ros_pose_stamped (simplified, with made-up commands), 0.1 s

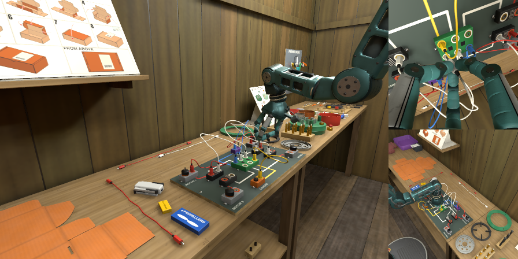R 473 -61 133, 31 28 -91, 63 66 42, 5, tips 0 -8 149, 10 6 151, -11 6 151. Base. Camera 83 690 396, 69 -68 -27, -71 -71 -3
pose: {position: {x: 0.4728, y: -0.0608, z: 0.1331}, orientation: {x: 0.367, y: 0.905, z: 0.192, w: 0.095}}
gripper: {position: 0.0052}
thumb: {thumb_x: 0.0000, thumb_y: -0.0085, thumb_z: 0.1492}
index: {index_x: 0.0105, index_y: 0.0061, index_z: 0.1514}
middle: {middle_x: -0.0105, middle_y: 0.0061, middle_z: 0.1512}
base: {forward: 0.0000, left: 0.0000, turn_left: 0.000}

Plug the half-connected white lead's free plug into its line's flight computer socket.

pose: {position: {x: 0.4800, y: -0.0426, z: 0.1264}, orientation: {x: 0.390, y: 0.887, z: 0.223, w: 0.105}}
gripper: {position: 0.0345}
thumb: {thumb_x: 0.0000, thumb_y: 0.0164, thumb_z: 0.1313}
index: {index_x: -0.0265, index_y: -0.0149, index_z: 0.1154}
middle: {middle_x: 0.0265, middle_y: -0.0149, middle_z: 0.1162}
